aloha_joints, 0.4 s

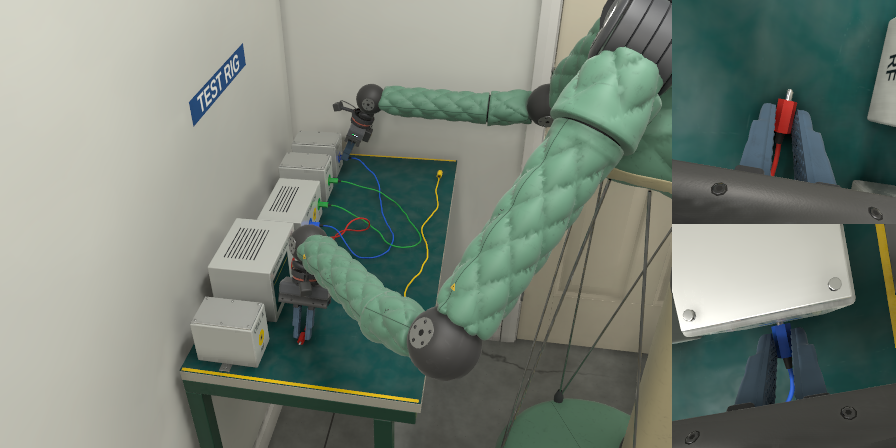R joints 25 23 -22 75 31 -68 -3, 891 -326 841, 39 11 -92, 27 -96 -1, 14. L joints 21 40 -47 92 26 -97 141, 651 381 798, -6 40 -92, 97 24 4, 16. Torso joints 945. Base. Camera 22 1317 1878, 40 -72 -57, -89 -46 -5
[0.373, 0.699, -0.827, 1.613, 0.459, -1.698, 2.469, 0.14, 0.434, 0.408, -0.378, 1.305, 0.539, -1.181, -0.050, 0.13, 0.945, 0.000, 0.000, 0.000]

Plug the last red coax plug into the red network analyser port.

[0.375, 0.696, -0.828, 1.607, 0.460, -1.697, 2.467, 0.00, 0.444, 0.401, -0.382, 1.290, 0.528, -1.167, -0.052, 0.00, 0.945, 0.000, 0.000, 0.000]
